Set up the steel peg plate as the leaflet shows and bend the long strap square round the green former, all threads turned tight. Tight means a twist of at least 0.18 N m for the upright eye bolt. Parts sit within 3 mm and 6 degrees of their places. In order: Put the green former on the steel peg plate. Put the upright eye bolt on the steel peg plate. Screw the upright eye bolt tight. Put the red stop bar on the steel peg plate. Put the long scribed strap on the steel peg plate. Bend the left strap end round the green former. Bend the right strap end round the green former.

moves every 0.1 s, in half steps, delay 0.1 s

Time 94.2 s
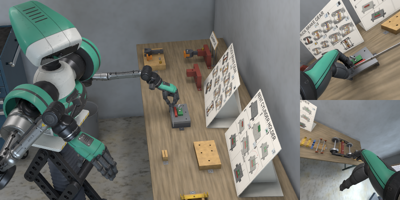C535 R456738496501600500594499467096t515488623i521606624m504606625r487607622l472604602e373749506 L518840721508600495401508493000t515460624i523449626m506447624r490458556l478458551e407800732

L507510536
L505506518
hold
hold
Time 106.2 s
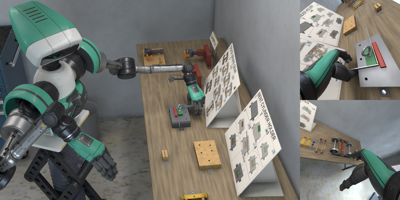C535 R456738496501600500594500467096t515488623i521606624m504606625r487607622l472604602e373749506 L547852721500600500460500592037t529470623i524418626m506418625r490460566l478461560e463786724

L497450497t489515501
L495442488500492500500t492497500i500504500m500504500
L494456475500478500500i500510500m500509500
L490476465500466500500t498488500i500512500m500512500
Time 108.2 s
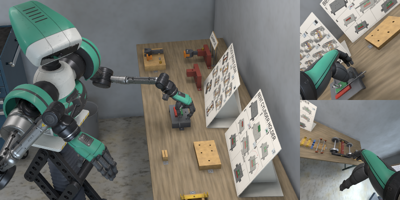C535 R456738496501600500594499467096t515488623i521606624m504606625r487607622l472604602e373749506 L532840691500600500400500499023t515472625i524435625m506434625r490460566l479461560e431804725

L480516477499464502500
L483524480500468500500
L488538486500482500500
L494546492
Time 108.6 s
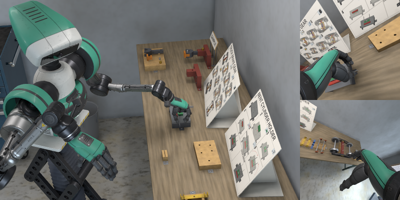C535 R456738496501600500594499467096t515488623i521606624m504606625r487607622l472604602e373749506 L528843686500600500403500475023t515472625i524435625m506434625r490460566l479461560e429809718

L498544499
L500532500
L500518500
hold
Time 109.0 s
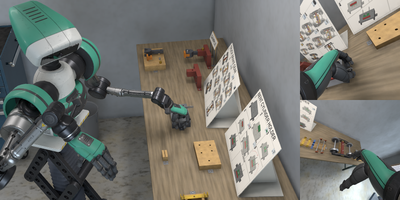C535 R456738496501600500594499467096t515488623i521606624m504606625r487607622l472604602e373749506 L528851686500600500403500475023t515472625i524435625m506434625r490460566l479461560e428809717

hold
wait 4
L497500501
hold
L499498502
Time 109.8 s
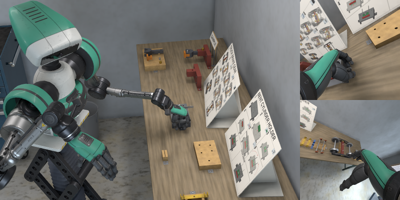C535 R456738496501600500594499467096t515488623i521606624m504606625r487607622l472604602e373749506 L527852686500600500403500475023t515472625i524435625m506434625r490460566l479461560e427810717

hold
hold
L510500501502498501500
L522500503
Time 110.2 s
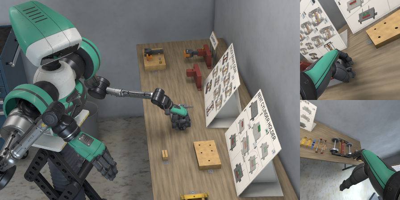C535 R456738496501600500594499467096t515488623i521606624m504606625r487607622l472604602e373749506 L528851686500600500403500475023t515472625i524435625m506434625r490460566l479461560e428810717

L533500502
L537500502
L539500502
L539498504t501495499
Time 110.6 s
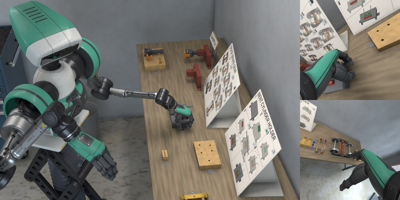C535 R456738496501600500594499467096t515488623i521606624m504606625r487607622l472604602e373749506 L534852686499600501403499474029t514478625i524435625m506434625r490460566l479461560e434809715

L542496507499498497500t502489498
L546498509499494497500t504481498
L548498516501486498500t505474497
L549496522501480498500t506465497
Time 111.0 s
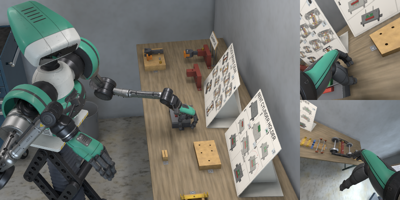C535 R454738496501600500594499467096t515488623i521606624m504606625r487607622l472604602e373749506 L538852687499600500404499472048t511497624i524435625m506434625r490460566l479461560e438809712

L551496529500476500500t508456496
L554496534500474500500t508450494
L551496538500474500500t508446492
L548496541500474500500t507446491
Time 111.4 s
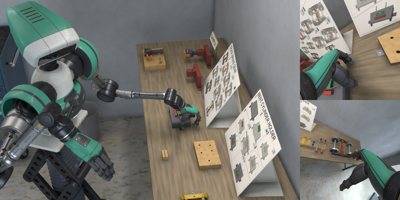C535 R454738495501600500594499467096t515488623i521606624m504606625r487607622l472604602e373749506 L543852690500600500409500458048t513498624i524435625m506434625r490460566l479461560e442810709

L544496546500474500500
L543496548500474500500
L540496551500472500500t505451491
L537496554500472500500t503451491
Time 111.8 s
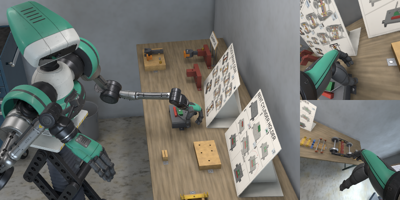C535 R454738495501600500594499467096t515488623i521606624m504606625r487607622l472604602e373749506 L547852695499600500418499443044t515493625i524435625m506434625r490460566l479461560e446809705

L534496557502474501500t503452491
L531496561502474501500t502453491
L526498563500474500500t501453491
L523498566500474500500t500453491
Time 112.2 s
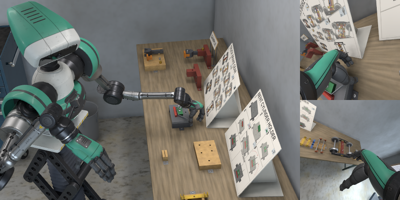C535 R454738495501600501594499467096t515488623i521606624m504606625r487607622l472604602e373749506 L549852700499600500429499430042t516492625i524435625m506434625r490460566l479461560e450808703

L518498567500474500500t499454490
L515498570502474501500t498454490
L511498571502474501500t496455490
L506498571500474500500
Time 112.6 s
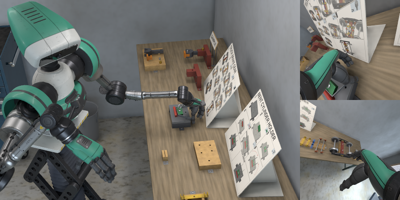C535 R455739494501600501594499467096t515488623i521606624m504606625r487607622l472604602e373749506 L550852706499600500441500419040t518490626i524435625m506434625r490460566l479461560e452807702

L500500571500474500500t494455490
L495500574500474500500t493455490
L490500575502476501500t492455490
L488498574502476501500t490455490
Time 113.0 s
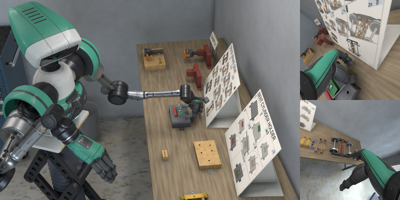C535 R456739494501600501594500467096t515488623i521606624m504606625r487607622l472604602e373749506 L550852712500600500456500410039t520489626i524435625m506434625r490460566l479461560e454807701

L487498567499480502500t489456490
L487500559499486502500t487456489e499494521
L487500553
hold
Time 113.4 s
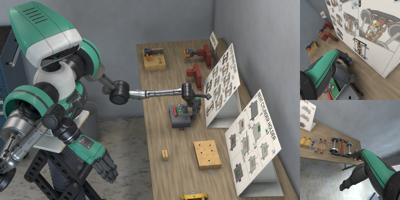C535 R456739494501600501594500467096t515488623i521606624m504606625r487607622l472604602e373749506 L549852716500600500467500406038t520487626i524435625m506434625r490460566l479461560e455806701

Lt486457489
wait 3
Lt485457489
hold
L490500543t483471493i500485500m500485500
L490500537t482474493i500483500m500483500
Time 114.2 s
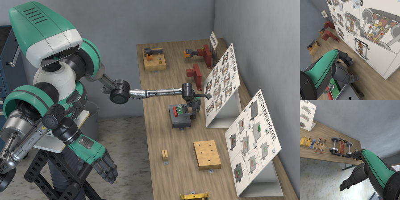C535 R456739494500600501594500467096t515488623i521606624m504606625r487607622l472604602e373749506 L549851716500600500468500405038t520487626i524434625m506434625r490460566l479461560e455806702

L491500529t482475493
L491502516t481474494
L490502505
L490502497t483476494
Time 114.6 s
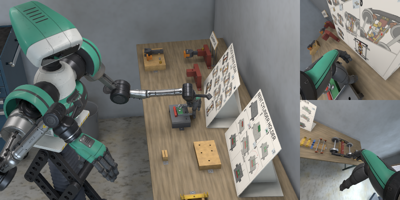C535 R457738496500600500595500467096t515488623i521606624m504606625r487607622l472604602e373749506 L548852715499600500469500405052t512485624i524418625m507418625r490460566l479461560e455806701

L493502489
L494504485t490484495
L497502482t494491497
L499498483t499498500
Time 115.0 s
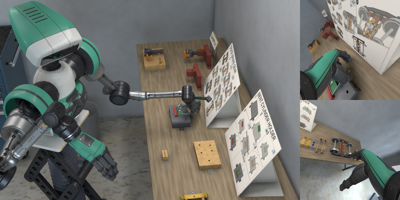C535 R456738496501600500595500467096t515488623i521606624m504606625r487607622l472604602e373749506 L548852712499600500469500405038t503471621i524418625m507418625r490460566l479461560e455806699

L501492484t502504502
L500482487t505509503
L500468494t510515503
L498444499t510515502
